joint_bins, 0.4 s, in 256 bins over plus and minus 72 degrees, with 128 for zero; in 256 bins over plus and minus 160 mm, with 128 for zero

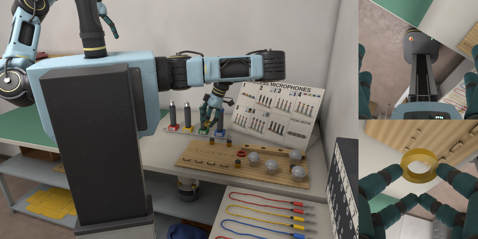R joints 82 104 -101 118 -74 64 3, 339 -378 953, 8 39 -92, -99 -3 -10, 35, tips 18 -24 131, 19 27 131, -19 7 126, -19 -7 126. L joints 144 -1 -128 49 -28 104 -52, 482 38 1338, 0 0 -100, 0 -100 0, 112, tips 19 66 131, 19 -66 131, -19 -66 131, -19 66 131. Torso joints 762. Base. Camera -713 -133 1441, 91 -11 -40, -14 -99 -6

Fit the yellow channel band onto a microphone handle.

129 105 136 112 127 123 154 46 128 128 128 128 128 128 128 128 128 128 128 128 128 128 128 128 128 128 128 255 128 128 128 128 128 128 128 128 128 128 128 128 128 128 128 128
